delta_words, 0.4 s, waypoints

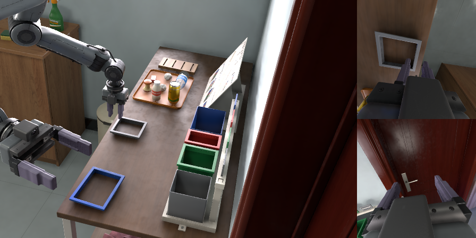R -162 510 529, 90 4 -44, -44 0 -90, 94. L -178 947 1290, 0 100 1, -97 0 24, 33. Base. Camera 1797, 5 59 80, 100 -9 0

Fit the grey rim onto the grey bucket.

L left 1 down 53 away 1 tipaway 0 B500500500
